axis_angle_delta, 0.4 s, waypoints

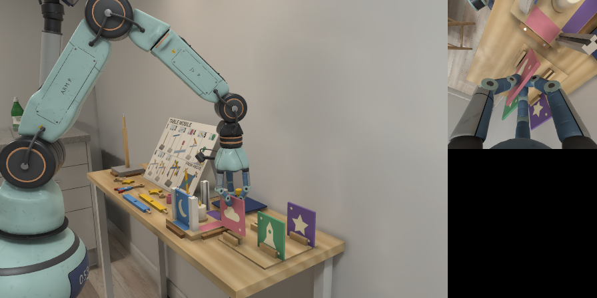R 439 47 125, 1 0 -100, 83 56 1, 1, tips 0 -10 146, 4 6 144, -6 5 144. Base. Camera 335 -856 462, 9 97 -21, 100 -10 -2

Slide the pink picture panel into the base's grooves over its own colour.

position: -0.9 1.3 6.3; rotation: 0.01 -0.03 1.00 31.2; gripper: 2.9; thumb: 0.0 2.7 -1.8; index: -2.8 -1.9 -2.7; middle: 2.7 -1.7 -2.5
base: 0.0 0.0 0.0
